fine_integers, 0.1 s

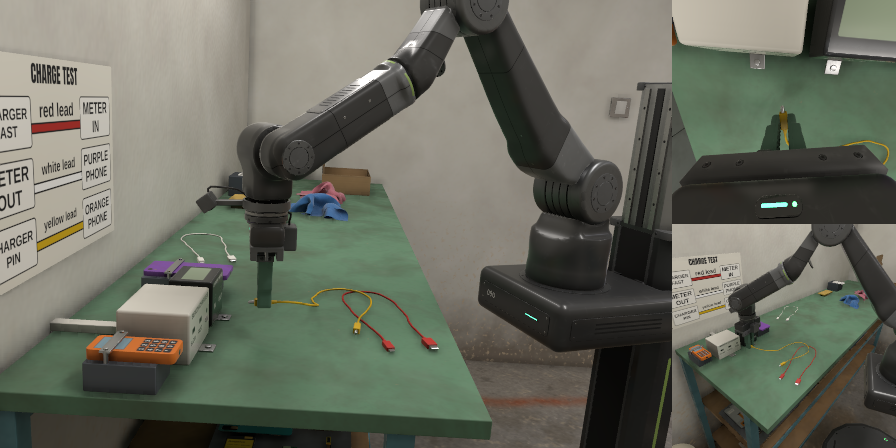R 662 55 67, -1 0 -100, -17 -98 0, 10. Base. Camera 849 893 368, -32 -92 -21, -95 32 6
66209,5461,6729,31260,-2753,-114,996,0,0,0

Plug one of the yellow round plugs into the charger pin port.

69306,5199,5643,31043,-5074,22,0,5,-2,0
